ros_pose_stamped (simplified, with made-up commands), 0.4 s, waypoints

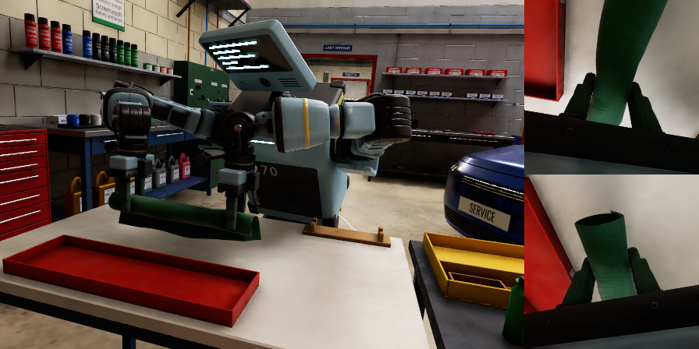R 555 -206 96, 3 0 -100, -99 -13 -3, 40. L 525 69 97, 2 -1 -100, -99 -13 -2, 41. Base. Camera 1201 439 354, -89 -41 -19, -43 90 6
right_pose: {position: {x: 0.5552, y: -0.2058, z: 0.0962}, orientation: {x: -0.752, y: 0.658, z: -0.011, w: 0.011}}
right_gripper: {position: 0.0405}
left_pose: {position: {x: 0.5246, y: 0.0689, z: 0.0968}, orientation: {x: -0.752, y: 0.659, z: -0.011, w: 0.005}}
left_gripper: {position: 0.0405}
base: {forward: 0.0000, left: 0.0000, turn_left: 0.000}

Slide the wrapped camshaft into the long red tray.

right_pose: {position: {x: 0.6943, y: -0.1954, z: 0.0952}, orientation: {x: -0.762, y: 0.643, z: -0.052, w: 0.055}}
right_gripper: {position: 0.0305}
left_pose: {position: {x: 0.6565, y: 0.0769, z: 0.0951}, orientation: {x: -0.761, y: 0.644, z: -0.055, w: 0.055}}
left_gripper: {position: 0.0307}
base: {forward: 0.0002, left: 0.0000, turn_left: 0.000}
